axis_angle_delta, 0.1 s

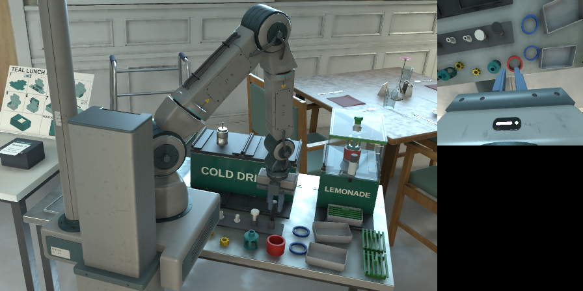R 363 -249 857, 14 0 -99, -2 -100 0, 18. Base. Camera -857 -427 1620, 87 26 -42, 30 -95 3

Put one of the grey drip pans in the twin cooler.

position: -0.2 -5.0 -2.9; rotation: 0.11 -0.91 -0.41 1.2
base: 0.0 0.0 0.0
